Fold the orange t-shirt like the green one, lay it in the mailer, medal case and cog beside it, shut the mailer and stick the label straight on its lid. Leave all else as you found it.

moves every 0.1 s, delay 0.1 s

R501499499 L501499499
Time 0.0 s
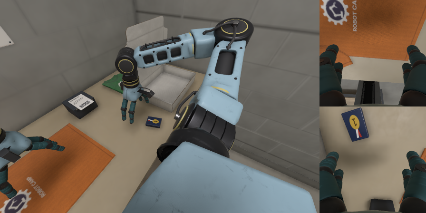C546 R475600343500600500457500410112t519434631i519566631m481566631r481434631e550530342 L411592281500600500544500590112t519566631i519434631m481434631r481566631e408554206 E436546

E509500
E531501
L500500498 E563503
L500500498 E597505
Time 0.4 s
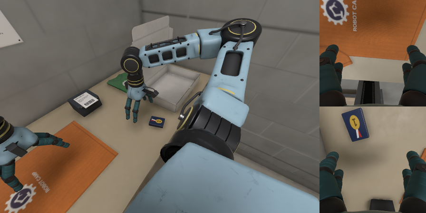C546 R486600345500600500448500415112t519434631i519566631m481566631r481434631e561530336 L417592290500600500553500585112t519566631i519434631m481434631r481566631e406554216 E441546

E625506
E642507
E648507
E640507
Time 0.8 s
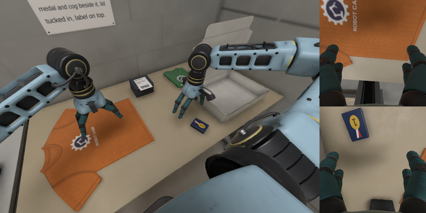C548 R550599336500600500411500455112t519434631i519566631m481566631r481434631e608529288 L461591325500600500589500545112t519566631i519434631m481434631r481566631e413553267 E473547

E620506
E589504
E553502
hold
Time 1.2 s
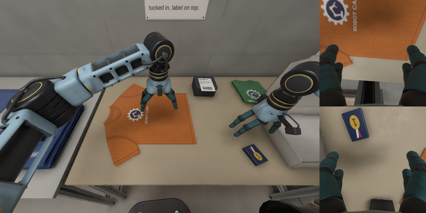C549 R590599305500600500400500497112t519434631i519566631m481566631r481434631e623529237 L505591332500600500600500503112t519566631i519434631m481434631r481566631e438553300 E498549

hold
hold
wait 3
E499497
E489479
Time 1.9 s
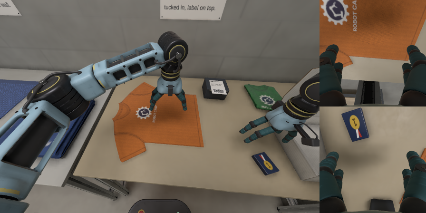C549 R592599302500600500400500500112t519434631i519566631m481566631r481434631e623529233 L508591332500600500600500500112t519566631i519434631m481434631r481566631e440553302 E500549

E474449
E459418
E451402
E454408
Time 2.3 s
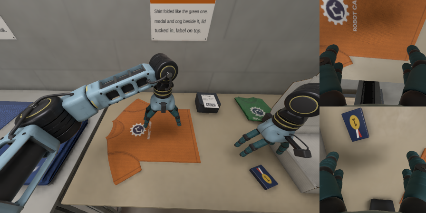C536 R584603309500600500401500489112t519434631i519566631m481566631r481434631e622534244 L497596330500600500599500511112t519566631i519434631m481434631r481566631e432558293 E494536

E468435
hold
hold
hold
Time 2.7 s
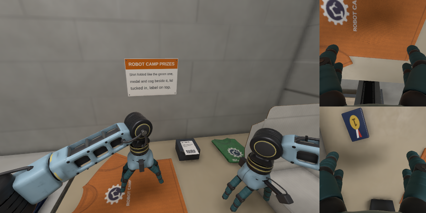C521 R572610318500600500403500476112t519434631i519566631m481566631r481434631e619540259 L483602327500600500597500524112t519566631i519434631m481434631r481566631e424564281 E486521

hold
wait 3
R499497499 L499497499
R499491499e500493501 L499491499e501492500
R499484499e500485501 L499483499e501484500
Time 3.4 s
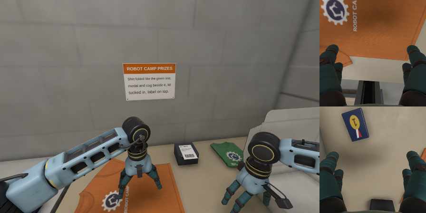C520 R571610319500600500403500475112t519434631i519566631m481566631r481434631e619540260 L482602327500600500597500525112t519566631i519434631m481434631r481566631e424564281 E486520

R500475498e500478501 L500475498e501476500
R500468498e500473500 L500468498e501471500
R500466498e500472500 L500466498e502469500
R499467499e500472501 L499467499e501470500
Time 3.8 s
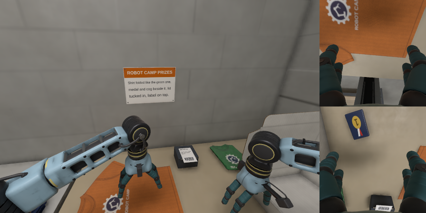C520 R571609318500600500403500475112t519434631i519566631m481566631r481434631e619540260 L483601327500600500597500525112t519566631i519434631m481434631r481566631e424564281 E486520

R499469499e500473501 L499469499e501471500
R499471499e500474501 L499472499e501473500
R500473498e500475501 L499473499e501474500
R500473498e500474501 L499473498e501473500
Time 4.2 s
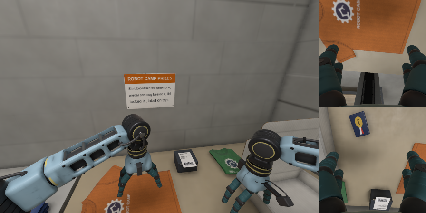C520 R571608319500600500403500475112t519434631i519566631m481566631r481434631e618540259 L483600327500600500597500525112t519566631i519434631m481434631r481566631e424563281 E486520

R500473498e501474501 L499473498e501473500
R499470498e500472501 L499471498e501471500
R499472499e500473502 L499472499e501472500
R499472499e500473502 L499472499e501472500
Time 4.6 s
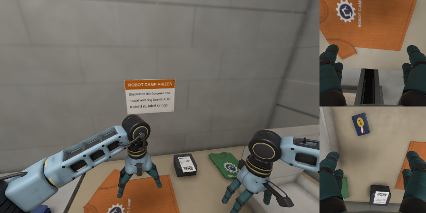C520 R571608318500600500403500475112t519434631i519566631m481566631r481434631e618540259 L483600327500600500597500525112t519566631i519434631m481434631r481566631e424563281 E486520

R499472499e500473501 L499472499e501472500
R500473498e500475501 L499473499e501474500
R500475498e501475501 L499476498e501475500
R500481498e501478502 L499481498e500478500
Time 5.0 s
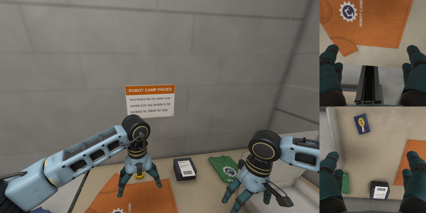C520 R571609318500600500403500475112t519434631i519566631m481566631r481434631e619540259 L482601327500600500597500525112t519566631i519434631m481434631r481566631e424563281 E486520

R499488498
R499494499
hold
L500498499
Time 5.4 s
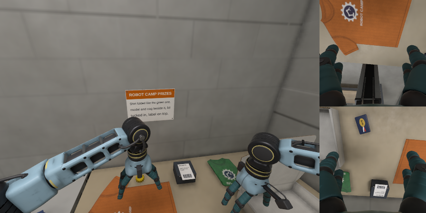C520 R571610319500600500403500475112t519434631i519566631m481566631r481434631e619541260 L482603327500600500597500525112t519566631i519434631m481434631r481566631e423564281 E486520

hold
hold
hold
B501500499
B508500493
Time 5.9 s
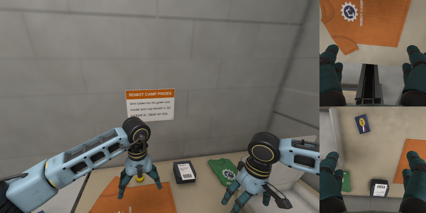C520 R571610319500600500403500475112t519434631i519566631m481566631r481434631e619541260 L483602327500600500597500525112t519566631i519434631m481434631r481566631e424564281 E486520

B520499482
B530497472
B532497470
B525498477
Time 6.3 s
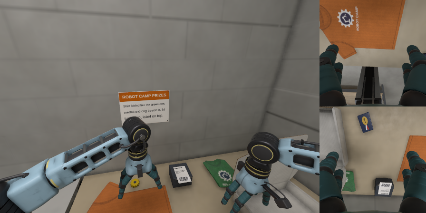C520 R572610319500600500403500475112t519434631i519566631m481566631r481434631e619541260 L483602327500600500597500525112t519566631i519434631m481434631r481566631e424564281 E486520

B512499489
hold
hold
hold
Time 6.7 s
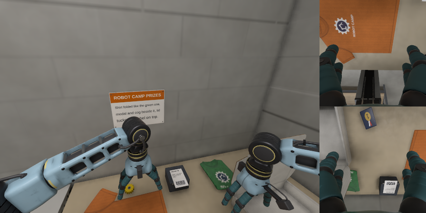C520 R571610318500600500403500475112t519434631i519566631m481566631r481434631e619540259 L483602326500600500597500525112t519566631i519434631m481434631r481566631e423564281 E486520

hold
hold
hold
hold
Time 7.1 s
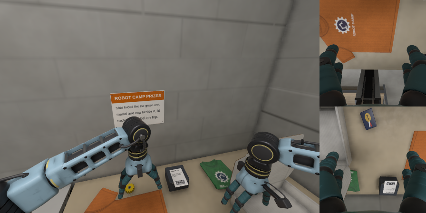C520 R571611318500600499403500475112t519434631i519566631m481566631r481434631e619541259 L483603327500600499597500525112t519566631i519434631m481434631r481566631e424564280 E486520

hold
hold
hold
hold
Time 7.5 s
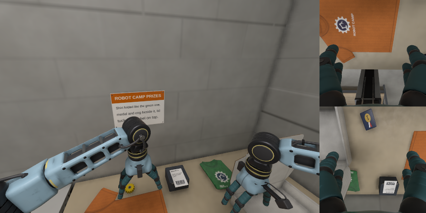C520 R571610319500600500403500475112t519434631i519566631m481566631r481434631e619541260 L483602327500600500597500525112t519566631i519434631m481434631r481566631e424564281 E486520

E500502
E507519
E520548
E534581
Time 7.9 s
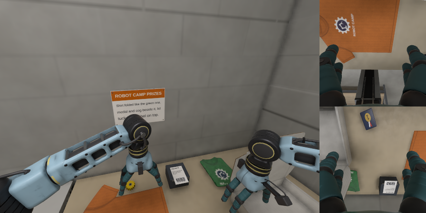C524 R574609317500600500403500478112t519434631i519566631m481566631r481434631e619539257 L485601327500600500598500522112t519566631i519434631m481434631r481566631e425563283 E487524

E544604
E545609
E539593
E525560
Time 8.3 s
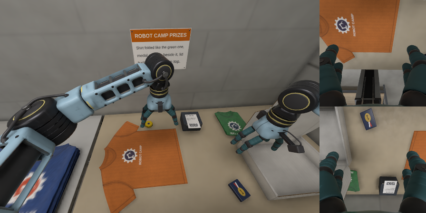C548 R589599306500600500400500496112t519434631i519566631m481566631r481434631e623529239 L504591332500600500600500504112t519566631i519434631m481434631r481566631e437553299 E497548

hold
hold
hold
hold
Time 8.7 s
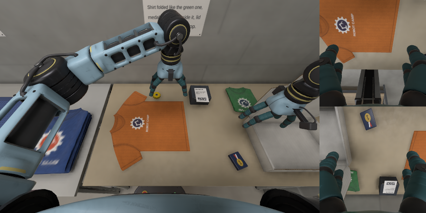C555 R592597303500600500400500500112t519434631i519566631m481566631r481434631e623527235 L509589334500600500600500500112t519566631i519434631m481434631r481566631e440551304 E500554

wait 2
L491503501500497500500t500499501i500502501m500502501r500498501e493497500
L484506503500494500500t500499500i500501500m500501500r500499500e485495500
L477509505500492500500t500496501i500507502m500507502r500493502e478497498
L473511506500490500500t500498500i500502500m500502500r500498500
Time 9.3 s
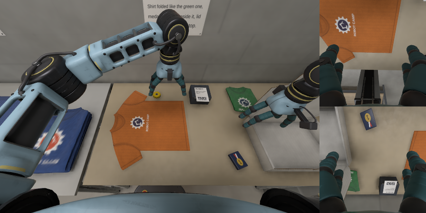C555 R592597303500600500400500500112t519434631i519566631m481566631r481434631e623527235 L506590334500600500600500503112t519565632i519435631m481435631r481565631e436550304 E500554

L470513507500489500500t500496501i500507502m500507502r500493502
L468515508500488500500t500498499i500500499m500500499r500500499
L465517509500486500500t500496501i500506502m500506502r500494502
L462519510500485500500t500498499i500500498m500500498r500500498
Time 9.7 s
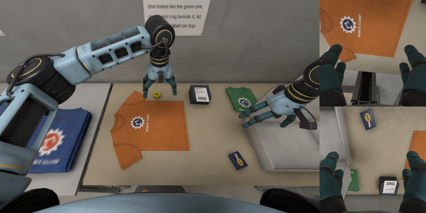C555 R592597303500600500400500500112t519434631i519566631m481566631r481434631e624527235 L498594337500600500599500514105t519561632i519440632m481440632r481560632e429552303 E500554

L459521511500483500500t500496501i500507501m500507501r500493501
L456523512500481500500t500498499i500500498m500500498r500500498
L454526513500479500500t500497501i500504501m500504501r500496501
L453529514500478500500t500490501i500514502m500514502r500486502
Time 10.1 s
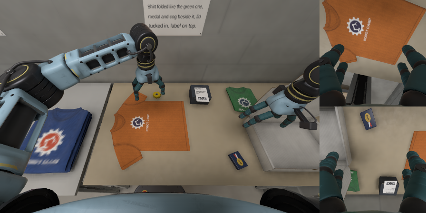C555 R592597303500600500400500500112t519434631i519566631m481566631r481434631e624527235 L486601341500600500595500532098t519557632i519444632m481444632r481556632e419555300 E500554

L452531514500477500500t500499500i500503500m500503500r500497500
L453533515500476500500t500493501i500512501m500512501r500488501
L455535515500474500500t500503499i500496499m500496499r500504499
L457537515501473501500t500493500i500509500m500509500r500491500
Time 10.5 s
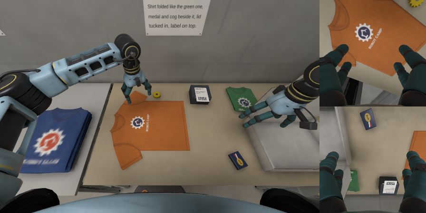C555 R593597303500600500400500500112t519434631i519566631m481566631r481434631e624527235 L472610346501600499584500555083t519552633i519452633m481452633r481548633e411559297 E500554

L461538514501473501500t500501498i500497498m500497498r500503498
L463538514501473501500t500499499
L466538513500473500500t500499499i500498498m500498498r500502498
L468538513500474500500t500495500i500506500m500506500r500493500
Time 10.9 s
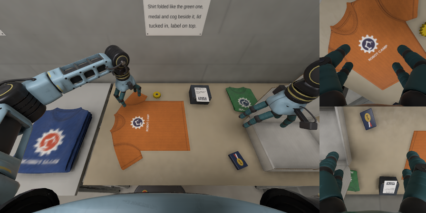C555 R593597303500600500400500500112t519434631i519566631m481566631r481434631e624527235 L460622351500600500565500576083t519551631i519452632m481452632r481549632e408564294 E500554

L471538512501475500500t500485500i500522499m500522499r500478499
L473537511501476500500t500496500i500504500m500504500r500496500
L477534510501477500500t500498499i500502499m500502499r500498499
L479533509501478500500t500501499i500495499m500495499r500506499
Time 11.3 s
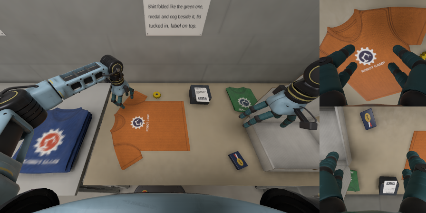C555 R593597303500600500400500500112t519434631i519566631m481566631r481434631e624527235 L451634355500600499542500591062t519541632i519463632m481463632r481537632e407568292 E500554

L483530508501480500500t500499500
L485528507501482500500i500501500m500501500r500499500
L488525506500484500500t500498500i500501500m500501500r500499500
L490523505500485501500t500499500
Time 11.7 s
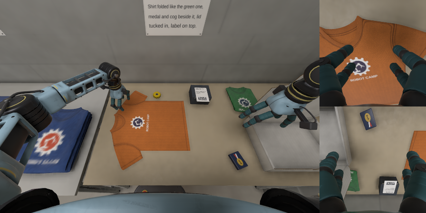C555 R593597303500600500400500500112t519434631i519566631m481566631r481434631e624527235 L446643358501600500522500598065t519541631i519460631m481460631r481541631e409571292 E500554

L492521505500487501500t500496500i500507500m500507500r500494500
L494519504501488501500t500499500i500501500m500501500r500499500
L494517503501489500500t500496500i500506500m500506500r500494500
L496515503501491500500t500499500i500499500m500499500r500501500
